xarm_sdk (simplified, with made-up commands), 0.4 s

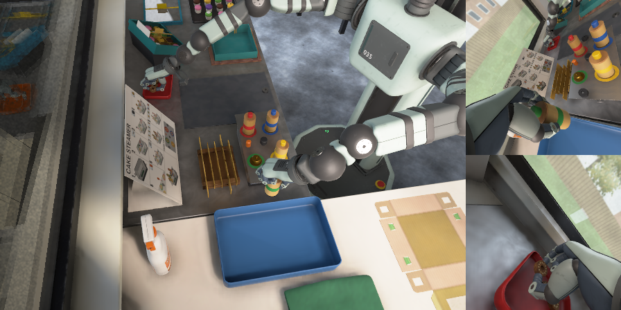R 698 -478 20, 23 -11 -97, 87 -41 25, 10, tips 14 23 91, 15 54 92, 6 38 52, -9 36 47. L 630 153 202, 0 0 -100, -47 88 0, 28, tips 14 -18 104, 20 -60 105, 6 -59 105, -9 -36 47. Base. Camera 968 436 929, -33 -46 -82, -84 54 4
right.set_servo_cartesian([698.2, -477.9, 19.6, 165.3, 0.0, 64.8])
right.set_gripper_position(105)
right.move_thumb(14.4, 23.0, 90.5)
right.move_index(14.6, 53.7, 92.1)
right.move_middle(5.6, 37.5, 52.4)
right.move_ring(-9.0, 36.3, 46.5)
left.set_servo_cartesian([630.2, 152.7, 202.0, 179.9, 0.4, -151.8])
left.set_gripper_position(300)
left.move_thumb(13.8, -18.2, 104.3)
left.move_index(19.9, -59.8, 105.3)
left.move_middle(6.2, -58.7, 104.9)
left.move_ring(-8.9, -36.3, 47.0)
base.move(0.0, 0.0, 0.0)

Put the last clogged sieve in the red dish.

right.set_servo_cartesian([696.6, -476.4, 17.8, 165.2, 0.0, 64.7])
right.set_gripper_position(0)
right.move_thumb(13.8, 28.0, 88.0)
right.move_index(16.0, 45.2, 88.1)
right.move_middle(5.6, 37.5, 52.3)
right.move_ring(-9.0, 35.9, 47.0)
left.set_servo_cartesian([630.2, 152.4, 202.1, 179.9, 0.4, -151.8])
left.set_gripper_position(144)
left.move_thumb(16.7, -45.3, 95.3)
left.move_index(17.9, -44.8, 101.2)
left.move_middle(5.7, -47.6, 100.9)
left.move_ring(-8.8, -35.5, 47.5)
